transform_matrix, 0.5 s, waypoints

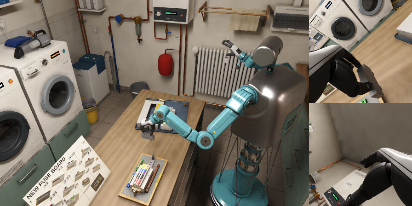R 529 -257 1294, 97 -11 -22, 25 32 91, 96, tips 15 -12 123, 21 106 124, 4 106 125. L 404 633 1026, 0 0 -100, -85 -53 0, 21, tips 15 -21 124, 16 -73 125, 5 -40 64. Base. Camera -467 1245 2014, 64 -50 -58, -63 -78 -3
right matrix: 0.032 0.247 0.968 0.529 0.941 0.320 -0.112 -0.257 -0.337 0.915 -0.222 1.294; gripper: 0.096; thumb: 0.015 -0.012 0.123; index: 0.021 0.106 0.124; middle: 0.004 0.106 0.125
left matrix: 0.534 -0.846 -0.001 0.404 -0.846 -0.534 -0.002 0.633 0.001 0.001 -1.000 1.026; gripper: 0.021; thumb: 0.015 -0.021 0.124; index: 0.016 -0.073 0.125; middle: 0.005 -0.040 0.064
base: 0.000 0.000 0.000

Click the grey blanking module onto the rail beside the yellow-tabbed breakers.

right matrix: 0.033 0.247 0.968 0.529 0.941 0.319 -0.114 -0.257 -0.337 0.915 -0.222 1.294
left matrix: 0.492 -0.871 -0.005 0.275 -0.871 -0.492 0.002 0.743 -0.004 0.004 -1.000 1.018; gripper: 0.007; thumb: 0.020 -0.062 0.107; index: 0.021 -0.032 0.106; middle: 0.005 -0.041 0.064
